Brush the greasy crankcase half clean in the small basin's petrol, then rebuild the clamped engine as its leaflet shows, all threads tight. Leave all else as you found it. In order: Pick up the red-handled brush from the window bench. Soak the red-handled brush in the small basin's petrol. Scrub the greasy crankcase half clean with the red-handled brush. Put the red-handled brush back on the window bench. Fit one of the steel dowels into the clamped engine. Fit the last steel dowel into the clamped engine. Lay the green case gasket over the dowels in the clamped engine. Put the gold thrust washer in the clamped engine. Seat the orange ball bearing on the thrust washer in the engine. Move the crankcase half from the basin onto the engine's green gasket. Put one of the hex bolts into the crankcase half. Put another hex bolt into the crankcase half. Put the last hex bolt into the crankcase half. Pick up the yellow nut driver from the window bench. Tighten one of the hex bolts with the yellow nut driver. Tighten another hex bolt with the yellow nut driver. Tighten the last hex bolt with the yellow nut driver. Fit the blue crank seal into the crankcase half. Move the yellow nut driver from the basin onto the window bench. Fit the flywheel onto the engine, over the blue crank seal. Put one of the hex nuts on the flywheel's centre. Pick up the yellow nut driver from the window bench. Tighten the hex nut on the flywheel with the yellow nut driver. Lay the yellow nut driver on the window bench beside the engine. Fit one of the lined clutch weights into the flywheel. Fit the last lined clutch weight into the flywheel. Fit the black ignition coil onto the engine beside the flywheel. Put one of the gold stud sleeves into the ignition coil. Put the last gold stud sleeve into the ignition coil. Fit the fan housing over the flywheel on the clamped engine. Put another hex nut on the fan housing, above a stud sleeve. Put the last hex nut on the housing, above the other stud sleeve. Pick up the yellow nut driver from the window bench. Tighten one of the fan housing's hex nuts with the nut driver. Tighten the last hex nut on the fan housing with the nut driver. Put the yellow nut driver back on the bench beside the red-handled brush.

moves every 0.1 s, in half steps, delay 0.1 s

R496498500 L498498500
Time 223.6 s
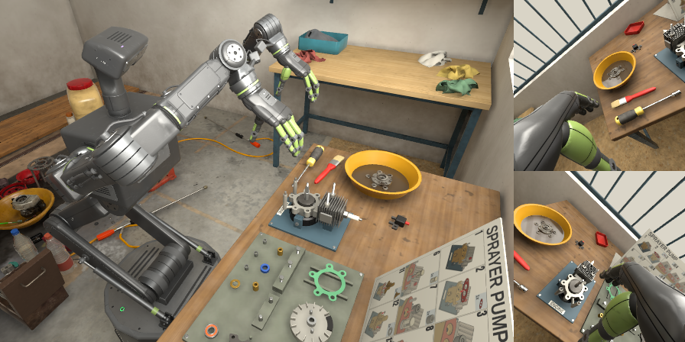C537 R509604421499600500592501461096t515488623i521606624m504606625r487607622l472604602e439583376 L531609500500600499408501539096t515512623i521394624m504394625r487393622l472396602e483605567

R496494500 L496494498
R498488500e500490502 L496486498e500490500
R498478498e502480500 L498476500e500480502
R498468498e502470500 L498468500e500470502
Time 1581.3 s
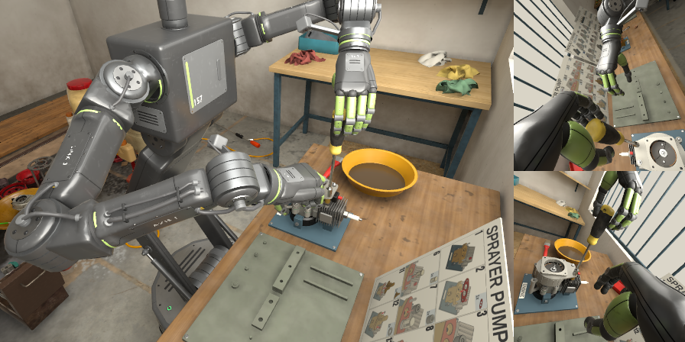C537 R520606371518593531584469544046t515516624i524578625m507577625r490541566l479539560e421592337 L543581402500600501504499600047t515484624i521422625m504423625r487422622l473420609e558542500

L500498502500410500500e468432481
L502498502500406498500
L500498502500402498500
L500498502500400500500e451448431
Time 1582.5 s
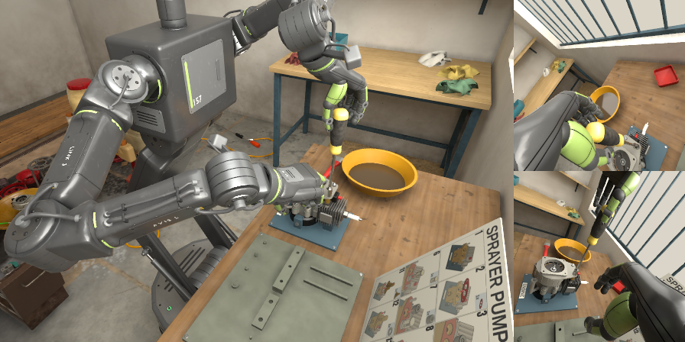C537 R520606371519593531584469544046t515516624i524578625m507577625r490541566l479539560e421592337 L543581401500600500418500443047t515484624i521422625m504423625r487422622l473420609e536526464

L496498504500456500500e467494470
L496496504500482500500
hold
hold
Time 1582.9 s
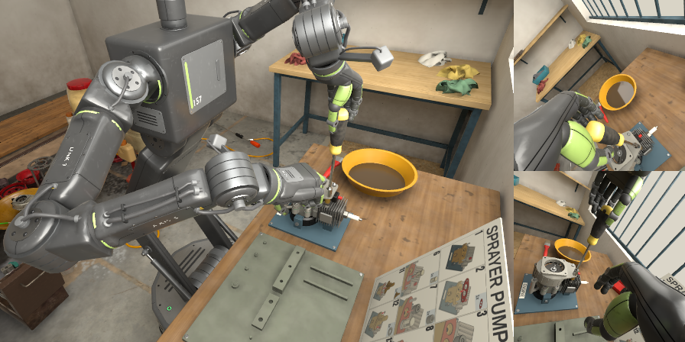C537 R520606371519593531584468544046t515516624i524578625m507577625r490541566l479539560e421592337 L543581401500600500437501423047t515484624i521422625m504423625r487422622l473420609e530527458

hold
hold
hold
L496500504
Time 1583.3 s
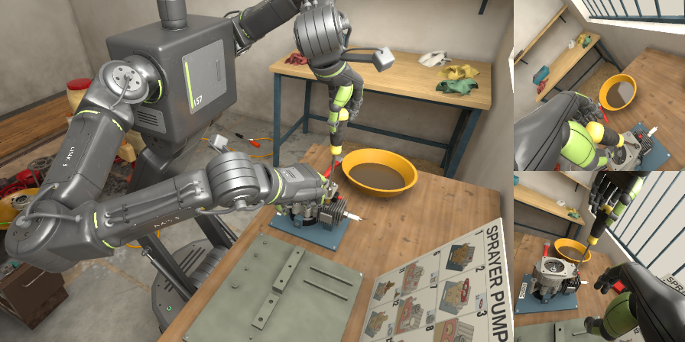C537 R520606371518593531584469544046t515516624i524578625m507577625r490541566l479539560e421592337 L543581401500600501436501423047t515484624i521422625m504423625r487422622l473420609e530527457

hold
hold
Lt500498500i500502500m500502500r500503500l500503500
Lt500495500i500504500m500505500r500505500l500506500
Li500504500r500505500l500506500
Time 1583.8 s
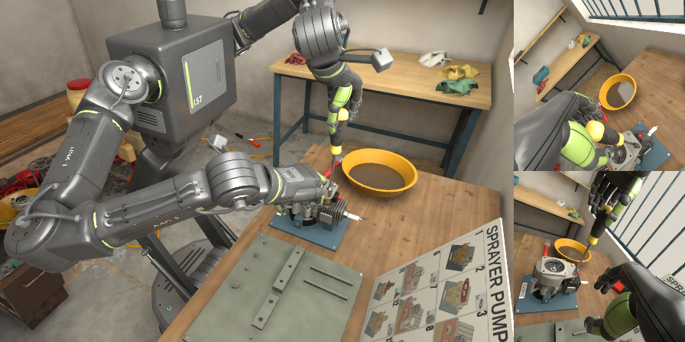C537 R520606371518593531584469544046t515516624i524578625m507577625r490541566l479539560e421592337 L543581401500600501436501423045t515483624i521424625m504424625r487423622l473422609e530527457

Lt500496500i500504500m500505500r500506500l500506500
Lt500497500i500504500m500505500r500506500l500505500
Lt500497500i500504500m500505500r500506500l500505500
Lt500497500i500504500m500505500r500506500l500505500
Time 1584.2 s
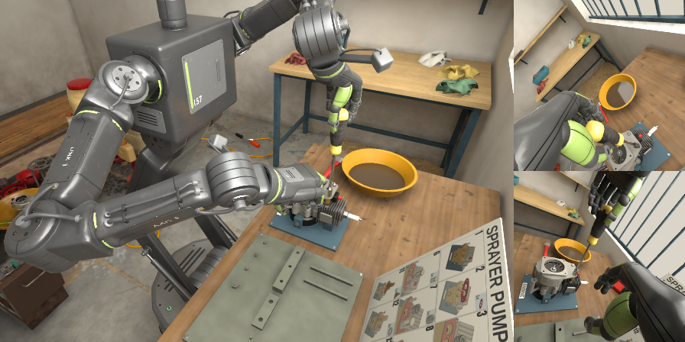C537 R520606371519593531584469544046t515516624i524578625m507577625r490541566l479539560e421592337 L543581401500600501436501423035t515479624i521428625m504430625r487430622l472429609e530527457

Lt500496500i500504500m500505500r500506500l500505500
Lt500501500i500504500m501500500r500506500l500505500
Li500504500m500499500r500506500l500504500
Li500504500r500506500l500504500
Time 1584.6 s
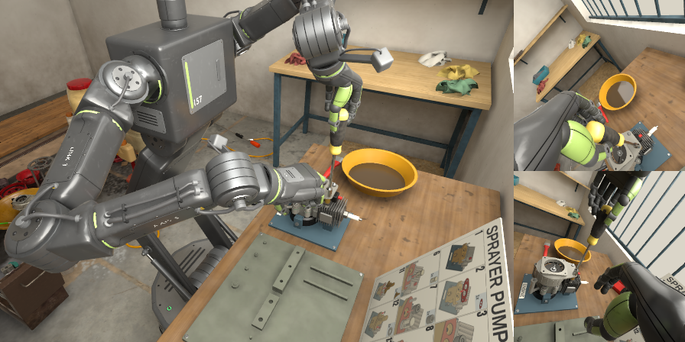C537 R520606371519593531584469544046t515516624i524578625m507577625r490541566l479539560e421592337 L543581402500600501436501423030t515478624i521434625m504432626r487439622l472436609e530527457

Li500504500r500506500l500504500
Li500504500r500506500l500504500
Lt501489498i500503499m500503499r500496500l500498500
Lt502478495i499507497m501506498
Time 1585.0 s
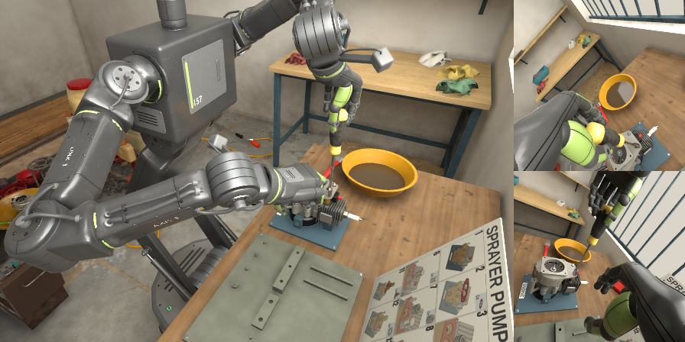C537 R520606371519593531584469544046t515516624i524578625m507577625r490541566l479539560e421592337 L543581401500600501436501423030t515479624i521438625m504432626r487446622l472441609e530527457

Lt502478495i499509497
Lt502479494i499512496m500507498
L500498504500518500500t502476492i500515495m500509497e511504507
L498498504500546500500t502473491i500517494e530512521
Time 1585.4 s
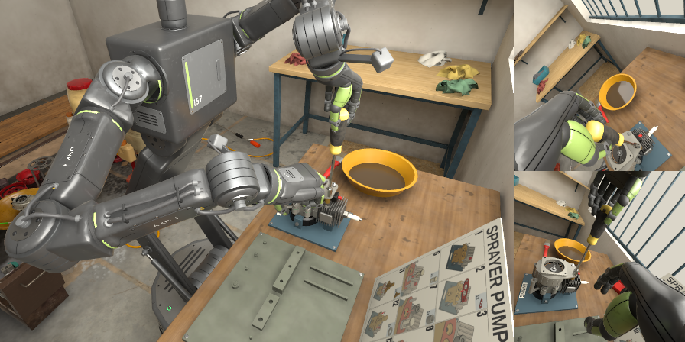C537 R520606371519593531584469544046t515516624i524578625m507577625r490541566l479539560e421592337 L543581401500600501435501424025t516474624i521436625m504432625r487440622l472438609e530527457

L498498504498570500500i499517494m501510496
L500498504498590500500t502469489i498520493m501513496r500502499l500502500
L497498506500600500500t503465485i498522491m501514495e535480568
L495500506500600500500t504461483i499524490m501515495
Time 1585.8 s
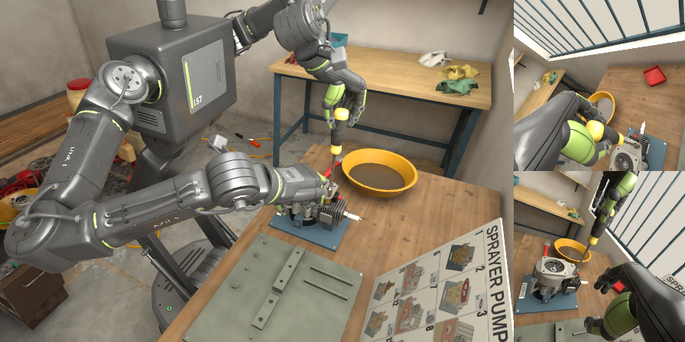C537 R520606371519593531584469544046t515516624i524578625m507577625r490541566l479539560e421592337 L543581401501600500404501473024t516474624i521436625m504433625r487441622l472439609e538527467

L496500504498600500500t504461482i500525490
L498500504500602502500
L497500506500602502500i496523490m500516493
L497500506498600502500i491515493m500518493
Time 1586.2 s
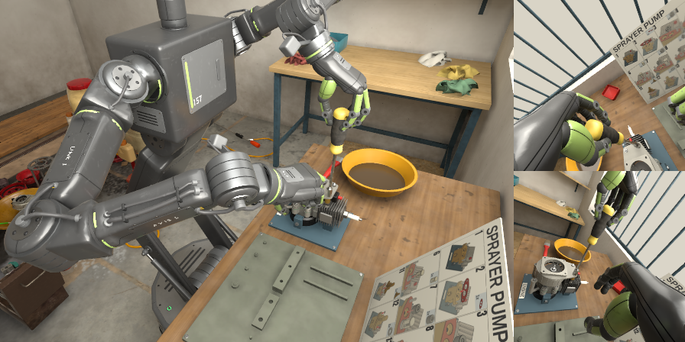C537 R520606371519593531584468544046t515516624i524578625m507577625r490541566l479539560e421592337 L542581402501600500412501548019t515472623i529444624m504431626r487441621l472440609e548528484

L497500506498598502500
L499500506500598502500i495518492e531554555
L500500504500596502500t506464483i496520491m503519492r501505498
L500500504498590502500
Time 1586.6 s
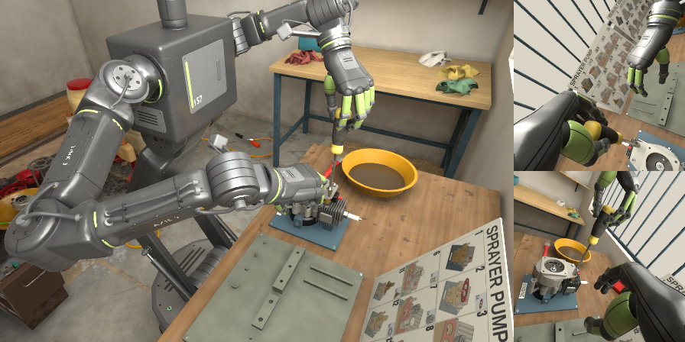C537 R520606371519593531584469544046t515516624i524578625m507577625r490541566l479539560e421592337 L542581402501600499469501595020t514471623i524440625m501431626r487442621l472440609e556539499

L502498504500590502500
L504498502500592500500e511570467
L502498502500596500500
L502498504500600500500
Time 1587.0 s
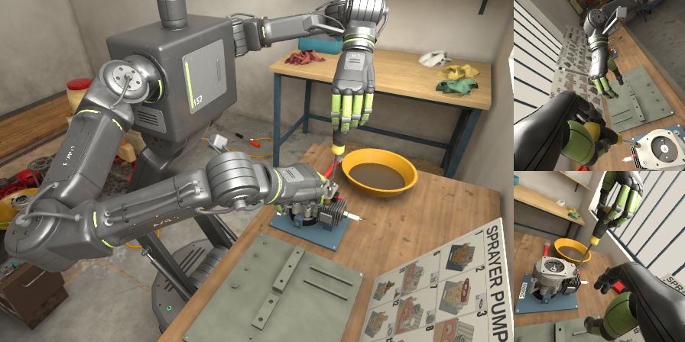C537 R520606371519593531584469544046t515516624i524578625m507577625r490541566l479539560e421592337 L543581402501600498538502593021t514472623i519439625m501432626r487443620l472440609e560552498

L502498504500602500500i501520492m503519492r501502500
L500498502500602500500e473498409
Re502494498 L500498502500598500500i499521491
L500496504500582498500r499500500
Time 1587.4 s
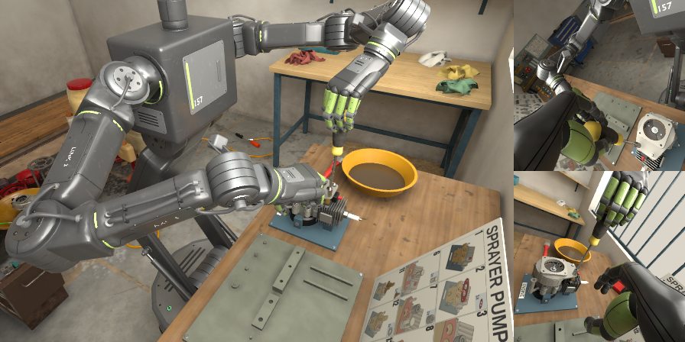C537 R520607371518593531584469544046t515516624i524578625m507577625r490541566l479539560e421592337 L543581402499600498592502540020t516471623i524440625m502432626r488444621l472440609e557558482

L500496504500560498500e468480438
L500498504502530500500
hold
L499496506500502498500
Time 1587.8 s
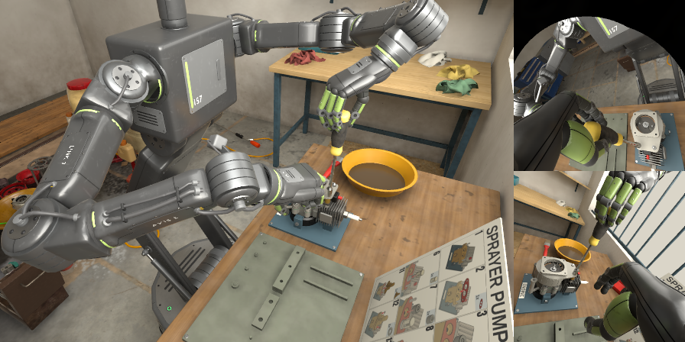C537 R520606371519593531584469544046t515516624i524578625m507577625r490541566l479539560e420591337 L543581402498600498600502505021t515471623i522440625m502432626r487443621l472440609e551555470

hold
hold
hold
hold
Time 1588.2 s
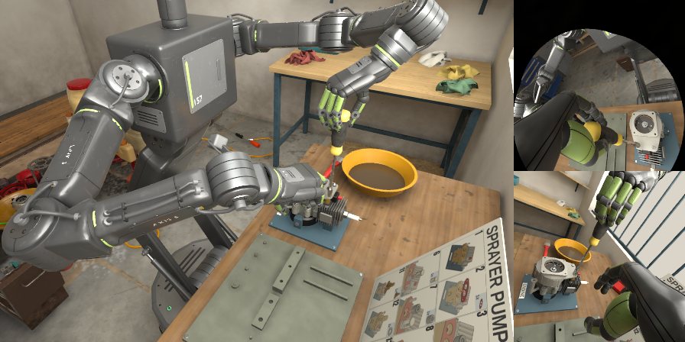C537 R520606371518593531584469544046t515516624i524578625m507577625r490541566l479539560e420591337 L543581403499600499600502504021t515471623i522440625m502432626r487443621l472440609e551555469

hold
L500496504t504464484m503520491r501499500
hold
Lr501501500
Lr500503499
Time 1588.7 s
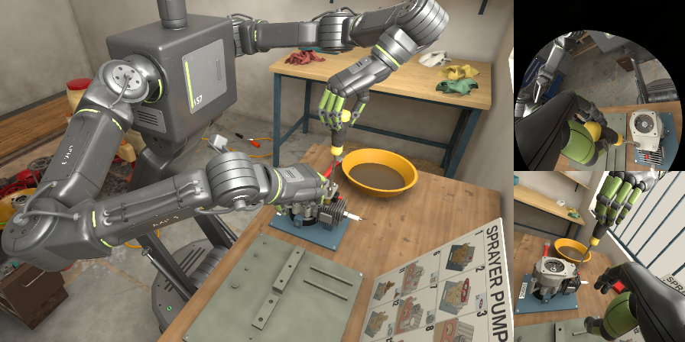C537 R520606371518593531584469544046t515516624i524578625m507577625r490541566l479539560e420591337 L543581403499600499600501504021t515472623i522440625m503432626r488443621l472440609e551554469

Lt504466486i498518492m502516493
Lt502484495i499508497m501508497r500501499
Lt500501500i500499500m500499500r500499500
Lt500502500i500497500m500498500r500496500l500497500
Lt500504500i500496500m500496500r500495500l500495500
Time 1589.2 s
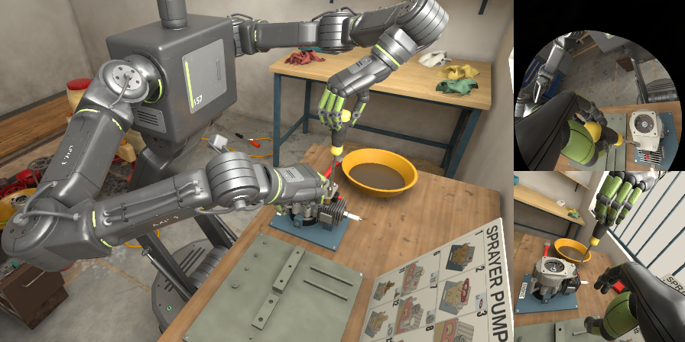C537 R520606371519593531584469544046t515516624i524578625m507577625r490541566l479539560e420591337 L543581403499600499600501504024t515474624i523439625m503430626r487442621l472439609e551554469

Lt500512500i500485500m501489499r499482500l498484501
Li499485500m501489499r501486501l500487501
Lt500506500i499490500m501497499r501488500l501488500
Lt500501501
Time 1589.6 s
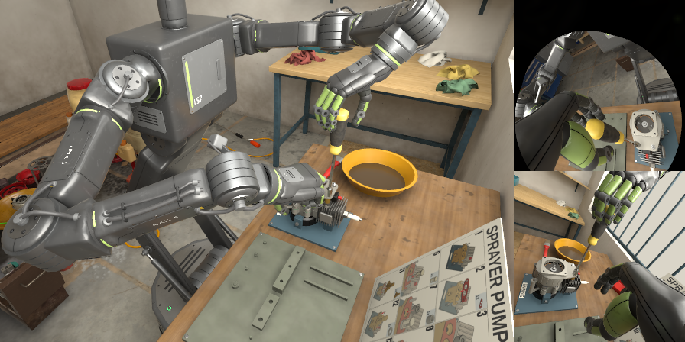C537 R520606371519593531584469544046t515516624i524578625m507577625r490541566l479539560e420591337 L543581403499600499600501504048t514484624i522424625m504419625r487426622l471424610e551554469

L498498504500496500500m500503500r500497500
L498498504500488500500
L498498504500466500500i499500500
L498498504500440500500e528502559
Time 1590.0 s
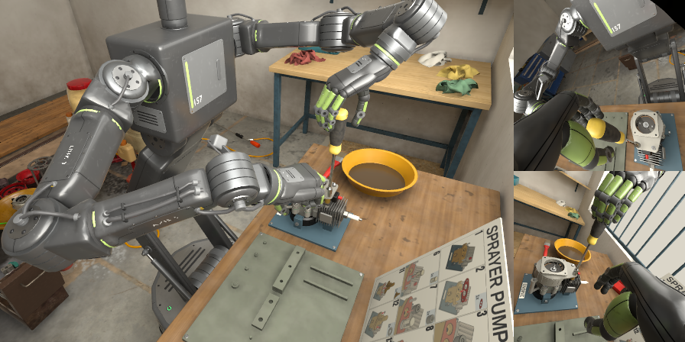C537 R520606371519593531584469544046t515516624i524578625m507577625r490541566l479539560e420591337 L543581402499600499599501512047t514484625i522423625m504422625r488422622l472420610e552555470

L498498504500420500500
L498498504500408500500
L496498502500402500500
L496498500502400500500e511470573
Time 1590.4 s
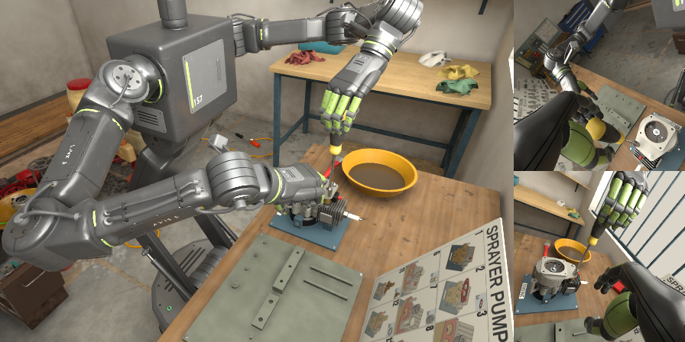C537 R520606371519593531584469544046t515516624i524578625m507577625r490541566l479539560e420591337 L543581402500600499573500568047t514484625i521423625m504422625r488422622l472420610e558555486

L496498500500402500500
L496496502500406500500
L498498502500408500500
L500498502500408500500e479434506
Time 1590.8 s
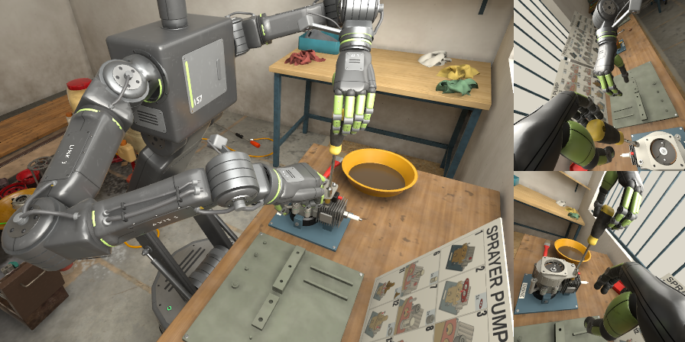C537 R520606371519593531584469544046t515516624i524578625m507577625r490541566l479539560e420591337 L542581402501600501509499600047t514484625i521423625m504422625r488422622l472420610e559546499

L500498502500408500500
L498498502500406500500
L498498502500402500500
L500498500500400498500e457446433
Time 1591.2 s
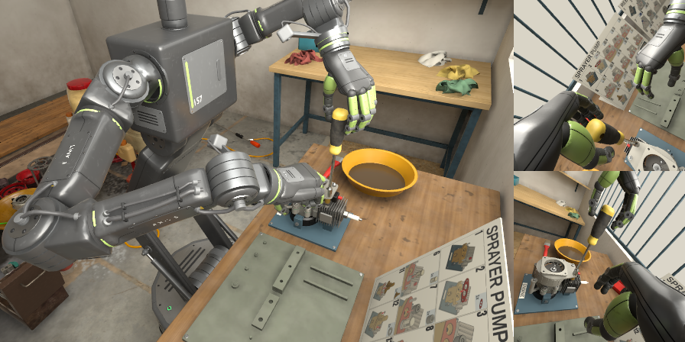C537 R520606371518593531584469544046t515516624i524578625m507577625r490541566l479539560e420591337 L542581402500600501442499581047t514484625i521423625m504422625r488422622l472420610e553532497

L502496500500400498500
L500496502500400498500
L500498504500400500500e450480416
L500498504502402500500
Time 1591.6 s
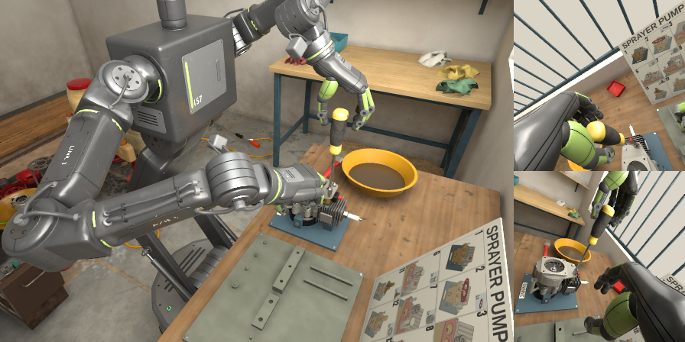C537 R520606371518593531584469544046t515516624i524578625m507577625r490541566l479539560e421591337 L543581401500600500402500519047t514484625i521423625m504422625r488422622l472420610e544523481

L500496502502402500500e470528417
L500498502500402500500e484556420
L500500504502408500500e475540433
L499500506502424500500e459504450
